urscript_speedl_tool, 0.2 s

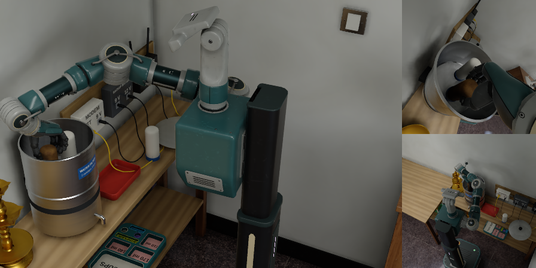R -440 1049 1433, 2 100 0, 50 0 86, 44, tips 16 17 124, 21 76 125, 4 77 125, -13 72 122, -27 75 109. Base. Camera 1331, 1 56 83, 100 -1 0

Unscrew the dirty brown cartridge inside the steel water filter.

speedl(in_tool([0.003, -0.006, -0.010, 0.01, 0.00, -1.52]), a=5)
rq_move(184)
set_thumb([0.008, 0.106, -0.036])
set_index([-0.005, -0.052, -0.012])
set_middle([0.003, -0.029, -0.005])
set_ring([0.000, 0.000, 0.000])
set_little([0.000, 0.000, 0.000])
set_base([0.000, 0.000, 0.00])
